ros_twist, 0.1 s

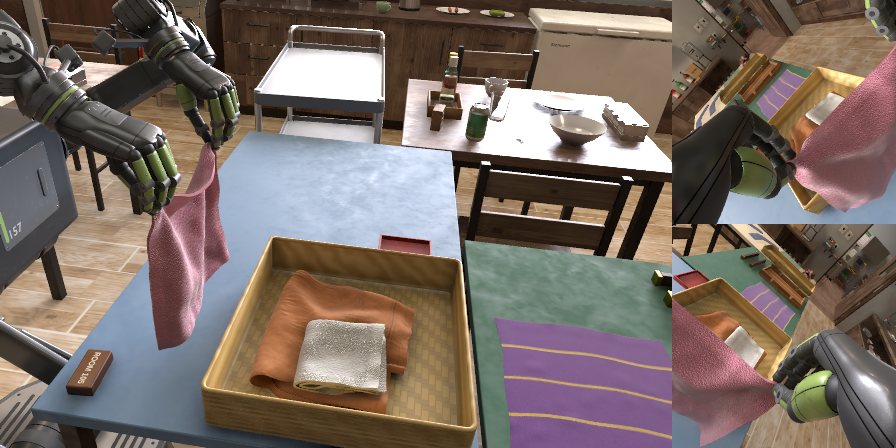R 441 -195 325, 18 2 -98, 98 10 18, 0, tips 15 44 121, 21 59 125, 4 55 123, -12 54 122, -28 56 109. L 448 17 321, 16 -5 -99, -93 33 -16, 0, tips 15 -42 123, 21 -57 126, 4 -54 124, -12 -50 122, -28 -53 109. Base. Camera 738 -767 667, -9 85 -52, 99 13 5

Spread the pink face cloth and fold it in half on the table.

right_twist: {linear: {x: 0.000, y: 0.000, z: 0.000}, angular: {x: 0.00, y: 0.00, z: 0.00}}
right_gripper: {position: 0.000}
right_thumb: {thumb_x: 0.000, thumb_y: 0.000, thumb_z: 0.000}
right_index: {index_x: 0.000, index_y: 0.000, index_z: 0.000}
right_middle: {middle_x: 0.000, middle_y: 0.000, middle_z: 0.000}
right_ring: {ring_x: 0.000, ring_y: 0.000, ring_z: 0.000}
right_little: {little_x: 0.000, little_y: 0.000, little_z: 0.000}
left_twist: {linear: {x: 0.000, y: 0.000, z: 0.000}, angular: {x: 0.00, y: 0.00, z: 0.00}}
left_gripper: {position: 0.000}
left_thumb: {thumb_x: 0.000, thumb_y: 0.000, thumb_z: 0.000}
left_index: {index_x: 0.000, index_y: 0.000, index_z: 0.000}
left_middle: {middle_x: 0.000, middle_y: 0.000, middle_z: 0.000}
left_ring: {ring_x: 0.000, ring_y: 0.000, ring_z: 0.000}
left_little: {little_x: 0.000, little_y: 0.000, little_z: 0.000}
cmd_vel: {linear: {x: 0.000, y: 0.000}, angular: {z: 0.00}}
